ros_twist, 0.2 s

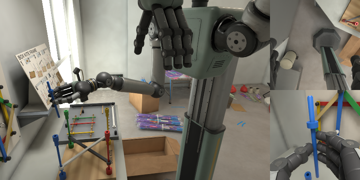R 638 -104 374, 95 30 -13, 30 -95 0, 2, tips 0 -11 144, 23 9 146, 0 9 147, -23 9 146. L 441 260 603, 0 0 -100, 0 -100 0, 126, tips 0 76 145, 23 -74 147, 0 -74 147, -23 -74 147. Base. Camera 657 570 670, -44 -81 -38, -88 47 2

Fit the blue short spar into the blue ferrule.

right_twist: {linear: {x: 0.063, y: 0.146, z: -0.021}, angular: {x: 0.08, y: -0.33, z: 0.17}}
right_gripper: {position: 0.000}
right_thumb: {thumb_x: 0.000, thumb_y: 0.000, thumb_z: 0.000}
right_index: {index_x: 0.000, index_y: 0.000, index_z: 0.000}
right_middle: {middle_x: 0.000, middle_y: 0.000, middle_z: 0.000}
right_ring: {ring_x: 0.000, ring_y: 0.000, ring_z: 0.000}
left_twist: {linear: {x: 0.001, y: 0.004, z: -0.001}, angular: {x: 0.00, y: 0.00, z: 0.00}}
left_gripper: {position: 0.126}
left_thumb: {thumb_x: 0.000, thumb_y: 0.000, thumb_z: 0.000}
left_index: {index_x: 0.000, index_y: 0.000, index_z: 0.000}
left_middle: {middle_x: 0.000, middle_y: 0.000, middle_z: 0.000}
left_ring: {ring_x: 0.000, ring_y: 0.000, ring_z: 0.000}
cmd_vel: {linear: {x: 0.000, y: 0.000}, angular: {z: 0.00}}
